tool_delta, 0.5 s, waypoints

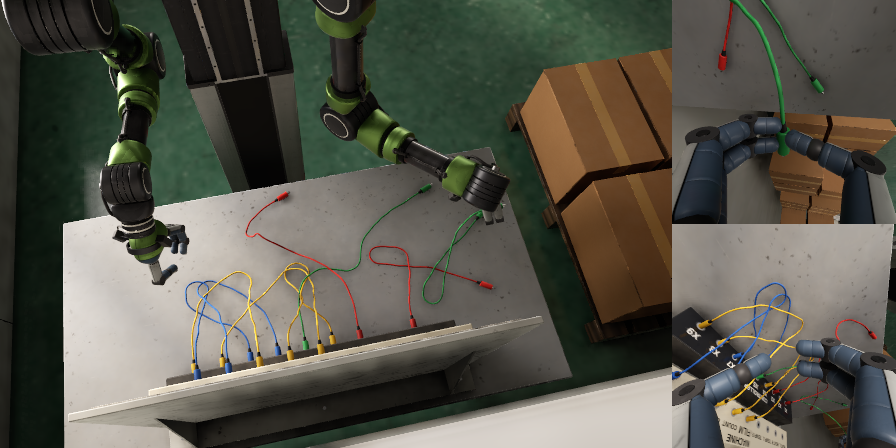R -342 1089 358, 25 97 -5, 15 1 99, 24, tips 0 -21 129, 12 20 131, -12 19 130. L 378 1152 509, 37 93 -9, -6 12 99, 3, tips 0 9 126, 12 -11 130, -12 -11 131. Base. Camera 2153, 0 93 38, 100 0 0

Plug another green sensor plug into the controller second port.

R500500500500500500499t500499500i500500500m500500500 L617462434510517572497t500486490i500514492m500516490 B500500500
